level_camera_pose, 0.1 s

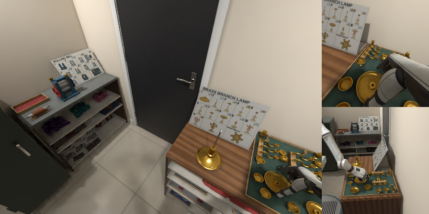R 623 774 287, -31 93 21, 57 0 82, 94, tips 21 -12 176, 21 144 177, 9 62 106, -14 57 93, -30 55 84. Base. Camera 1591, 0 66 75, 100 0 0
R656694322469593521557500582094t500500500i500500500m500500500r500500500l500500500 B500500500

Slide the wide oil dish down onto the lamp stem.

R655694321469593522557500582093t500501500i500499500m500500499
